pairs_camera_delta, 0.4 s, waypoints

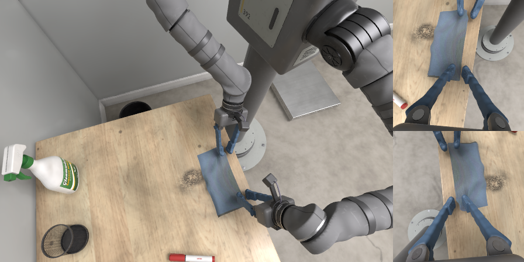R 101 67 742, -5 83 55, -91 19 -37, 18. L 156 212 677, -36 2 93, 91 -19 36, 18. Camera 1583, 0 -41 -91

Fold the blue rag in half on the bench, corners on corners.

R: position x=+2 y=-2 z=-2 rotation rx=+0.3 ry=+0.4 rz=-0.2 grip=+6 | L: position x=+2 y=-1 z=-3 grip=+7
